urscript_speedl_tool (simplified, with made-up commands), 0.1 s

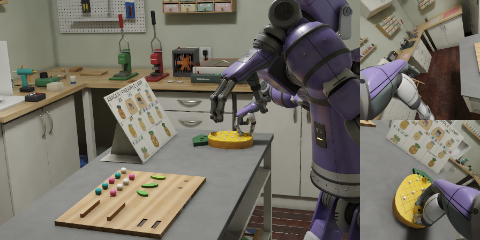R 252 657 2187, 2 100 0, -93 2 38, 20, tips 15 28 124, 24 63 126, 7 63 126, -10 40 66. L 117 289 1125, 0 100 0, 93 0 37, 96, tips 15 12 123, 21 -106 124, 4 -106 125, -13 -107 122. Base. Camera 1569, -1 26 97, 100 4 0

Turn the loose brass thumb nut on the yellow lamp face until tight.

right: speedl(in_tool([-0.002, 0.006, -0.003, -0.04, -0.02, 1.90]), a=5)
right: rq_move(250)
right: set_thumb([0.021, 0.118, -0.064])
right: set_index([-0.007, -0.062, -0.030])
right: set_middle([0.000, -0.063, -0.033])
right: set_ring([0.000, 0.000, 0.000])
left: speedl(in_tool([0.000, 0.000, 0.000, 0.00, 0.00, 0.00]), a=5)
left: rq_move(0)
left: set_thumb([0.000, 0.000, 0.000])
left: set_index([0.000, 0.000, 0.000])
left: set_middle([0.000, 0.000, 0.000])
left: set_ring([0.000, 0.000, 0.000])
set_base([0.000, 0.000, 0.00])
